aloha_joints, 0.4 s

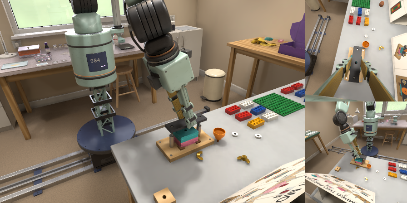R joints 1 58 80 30 46 68, 951 99 124, 0 36 -93, 100 -1 -1, 39. Torso joints 229. Camera 1393 -244 500, -78 39 -49, 46 89 -3
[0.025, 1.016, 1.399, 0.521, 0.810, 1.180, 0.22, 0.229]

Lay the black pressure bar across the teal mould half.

[0.025, 1.026, 1.400, 0.526, 0.800, 1.173, 0.17, 0.229]
